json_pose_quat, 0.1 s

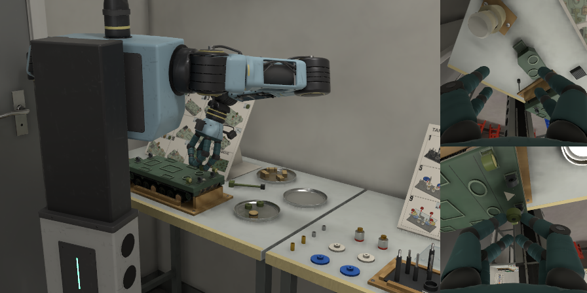R 284 -97 913, -37 22 -90, -53 -85 1, 17, tips 18 -16 131, 19 17 131, -19 10 128, -19 -8 128. L 493 298 910, -22 -9 -97, 38 -93 0, 70, tips 19 43 131, 19 -43 131, -19 -43 131, -19 42 131. Base. Camera -1081 -774 1449, 87 39 -30, 41 -91 0
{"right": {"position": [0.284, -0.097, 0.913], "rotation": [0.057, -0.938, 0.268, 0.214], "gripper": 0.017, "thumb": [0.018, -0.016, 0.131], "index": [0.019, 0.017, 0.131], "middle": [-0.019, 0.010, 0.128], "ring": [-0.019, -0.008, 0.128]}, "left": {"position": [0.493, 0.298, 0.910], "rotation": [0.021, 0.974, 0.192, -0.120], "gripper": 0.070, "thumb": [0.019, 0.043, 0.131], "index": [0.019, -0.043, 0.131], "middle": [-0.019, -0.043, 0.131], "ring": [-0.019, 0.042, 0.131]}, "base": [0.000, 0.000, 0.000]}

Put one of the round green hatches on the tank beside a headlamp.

{"right": {"position": [0.280, -0.050, 0.898], "rotation": [0.063, -0.936, 0.270, 0.216], "gripper": 0.003, "thumb": [0.018, -0.011, 0.129], "index": [0.019, 0.008, 0.128]}, "left": {"position": [0.493, 0.299, 0.910], "ring": [-0.019, 0.043, 0.131]}}
